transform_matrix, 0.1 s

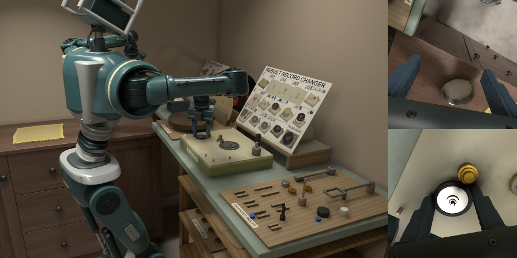R 423 -73 72, 0 0 -100, 50 -86 0, 49. L 308 330 252, 0 0 -100, -100 1 0, 80. Base. Camera -397 -1093 583, 57 75 -35, 80 -60 1
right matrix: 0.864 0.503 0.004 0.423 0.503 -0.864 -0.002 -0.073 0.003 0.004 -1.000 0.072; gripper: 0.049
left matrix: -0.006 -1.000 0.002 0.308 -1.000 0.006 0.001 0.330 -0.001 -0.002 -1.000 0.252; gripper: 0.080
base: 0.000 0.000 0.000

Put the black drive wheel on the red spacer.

right matrix: 0.864 0.503 0.004 0.423 0.503 -0.864 -0.002 -0.073 0.002 0.004 -1.000 0.071; gripper: 0.064
left matrix: -0.006 -1.000 0.001 0.308 -1.000 0.006 0.001 0.330 -0.001 -0.001 -1.000 0.252
